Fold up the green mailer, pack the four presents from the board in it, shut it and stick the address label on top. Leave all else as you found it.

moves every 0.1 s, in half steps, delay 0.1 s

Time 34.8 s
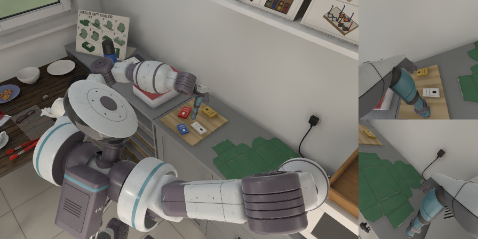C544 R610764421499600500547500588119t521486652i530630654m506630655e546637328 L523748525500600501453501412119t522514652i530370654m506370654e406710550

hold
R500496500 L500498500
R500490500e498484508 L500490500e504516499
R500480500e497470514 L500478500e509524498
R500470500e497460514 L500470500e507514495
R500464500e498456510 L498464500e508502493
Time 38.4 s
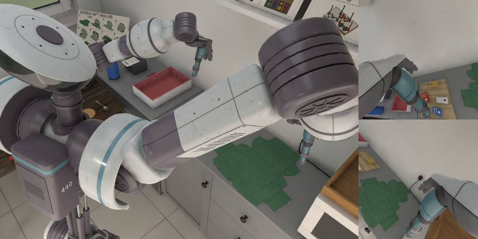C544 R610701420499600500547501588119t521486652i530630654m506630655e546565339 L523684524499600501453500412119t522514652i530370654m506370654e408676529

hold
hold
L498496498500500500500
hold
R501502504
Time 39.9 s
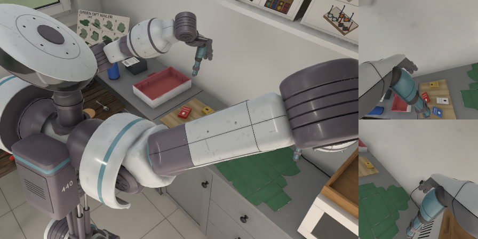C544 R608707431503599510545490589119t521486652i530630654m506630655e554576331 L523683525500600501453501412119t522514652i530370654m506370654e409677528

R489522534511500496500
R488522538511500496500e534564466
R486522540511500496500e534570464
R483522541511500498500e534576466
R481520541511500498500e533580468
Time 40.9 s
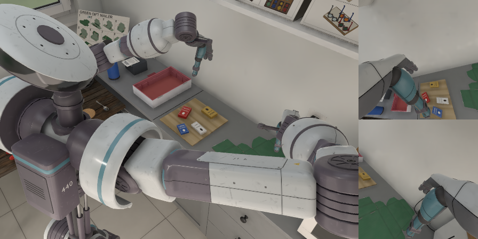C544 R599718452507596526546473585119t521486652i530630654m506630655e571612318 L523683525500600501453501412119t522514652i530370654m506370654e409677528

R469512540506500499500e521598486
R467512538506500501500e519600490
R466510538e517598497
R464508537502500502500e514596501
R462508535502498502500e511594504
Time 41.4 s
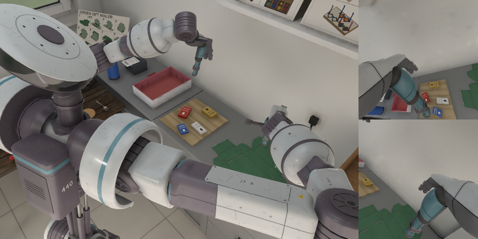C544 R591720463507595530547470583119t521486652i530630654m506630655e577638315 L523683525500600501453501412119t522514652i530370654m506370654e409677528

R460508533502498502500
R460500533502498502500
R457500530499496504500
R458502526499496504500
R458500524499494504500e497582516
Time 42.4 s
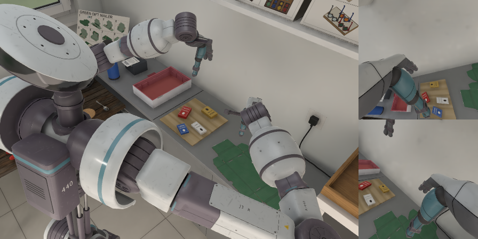C544 R569721477498596530542474587119t521486652i530630654m506630655e577683323 L523684525500600501453500412119t522514652i530370654m506370654e409677528

R469496512499492504500e490552520
R469498510499492504500e490546520
R473492511500494502500e492540521
R476494507498494502500e492536519
R480498506e493530515
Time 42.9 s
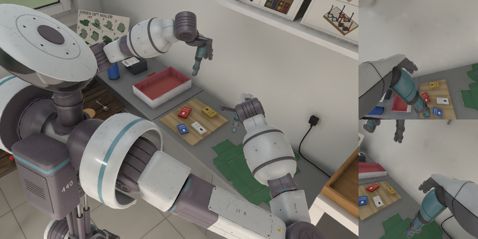C544 R561719480494596529537476590119t521486652i530630654m506630655e575696329 L523683525500600501453501412119t522514652i530370654m506370654e409676528

R485496505500496502500e494522511
R489496504e494518509
R493498503500498500500e496514507
R496498501500498500500e499508504
Re500504502
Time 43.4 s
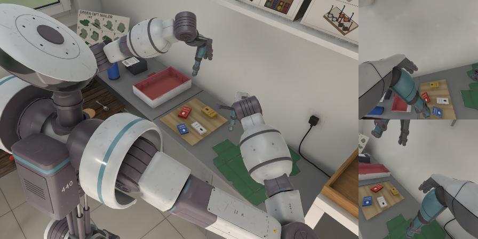C544 R557718481492596528534476591119t521486652i530630654m506630655e573702332 L523683525500600501453501412119t522514652i530370654m506370654e409676528

hold
hold
hold
hold
hold
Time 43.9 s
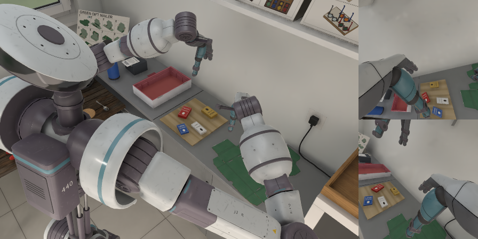C544 R557719481492596528534477591119t521486652i530630654m506630655e573703332 L523683525500600501453501412119t522514652i530370654m506370654e409677528

hold
E502500
E517500
E546501
E581502
E611503
E628503
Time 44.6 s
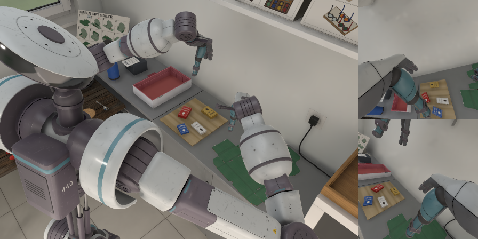C544 R557719481492596528534477591119t521486652i530630654m506630655e573703332 L523683525500600501453501412119t522514652i530370654m506370654e409677528

E630503
E616502
E587502
E551501
hold
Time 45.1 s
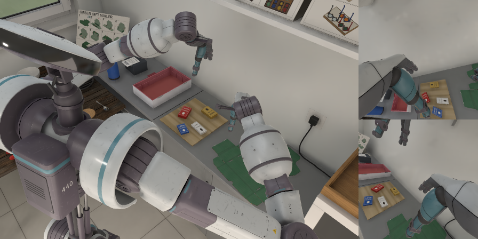C544 R557719481492596528534477591119t521486652i530630654m506630655e573703332 L523683525500600501453501412119t522514652i530370654m506370654e409677528

hold
hold
hold
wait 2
B499499498
B493496489
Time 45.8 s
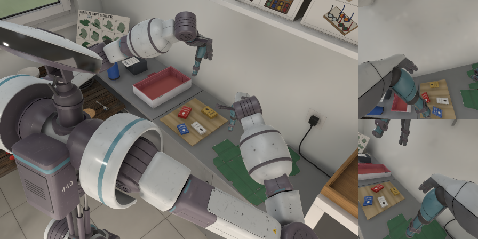C544 R557719481492596528534477591119t521486652i530630654m506630655e573703332 L523683525500600501453501412119t522514652i530370654m506370654e409677528

B484490473
B473484456
B465479443
B460476435
R499498491 B458475432
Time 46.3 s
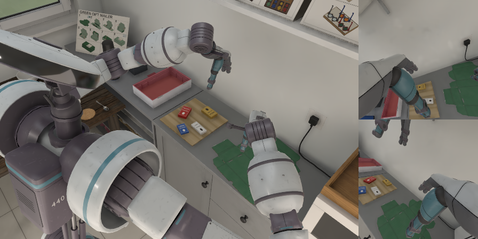C544 R570719446496596528547477585119t521486652i530630654m506630655e566703303 L542683495500600500441500420119t522514652i530370654m506370654e426677517

B459476434
B464478441
B471483452
B480488466
B490494483
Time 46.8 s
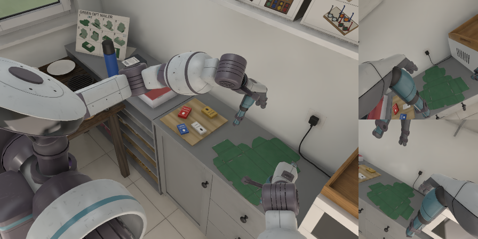C544 R579718389502596530564476573119t521486652i530630654m506630655e543703248 L562683442500600501425501434119t522514652i530370654m506370654e456677488

hold
hold
hold
hold
hold
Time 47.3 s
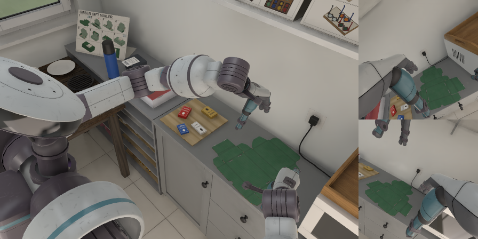C544 R579719387502596528565477572119t521486652i530630654m506630655e539703242 L563684441500600500424500435119t522514652i530370654m506370654e458677485

hold
hold
hold
hold
hold
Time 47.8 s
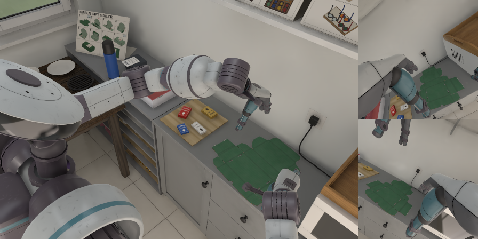C544 R579719386502596529565477572119t521486652i530630654m506630655e539703241 L563683439500600501424501435119t522514652i530370654m506370654e459677484

L501500498
L504502501498502499500
L511506509496506499500e497518497
L519510521494508498500e497532495
L525516529493512496500e492542494
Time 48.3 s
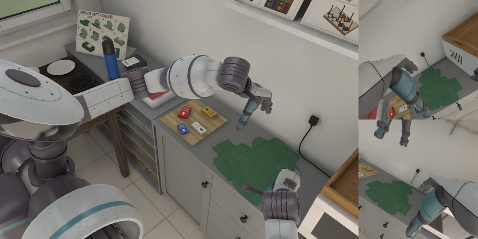C544 R579718386502596529565477572119t521486652i530630654m506630655e539703241 L565684440501600499422500438119t522514652i530370654m506370654e458678484

L532524537491514495500e488550493
L534528547490514494500e485558490
L535536558489516491500e482568487
L533546570491516489500e476576485
L530556583492514488500e471580481
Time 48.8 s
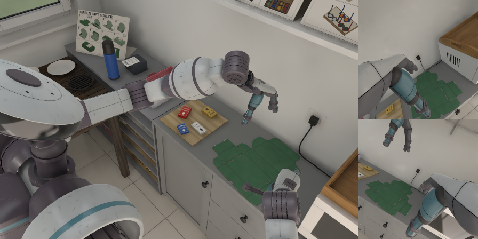C544 R579719386502596529565477572119t521486652i530630654m506630655e539703241 L574691452504599489414499449119t522514652i530370654m506370654e456692482

L525568594493512486500e467582480
L519580602497512485500e464582478
L509592607499510486500e461582475
L499598609502506486500e459580474
L489606609503502487500e458576472
